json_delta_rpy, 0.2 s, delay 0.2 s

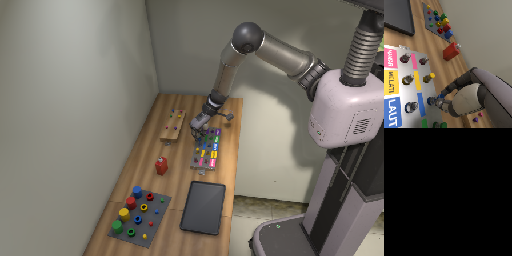R 456 -250 58, 5 2 -100, 96 26 5, 2, tips 13 29 104, 13 49 105, 6 38 54, -8 35 49. Base. Camera 611 619 889, -11 -74 -66, -98 20 -6

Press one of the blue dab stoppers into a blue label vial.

{"arm": {"grip": 0.00}}
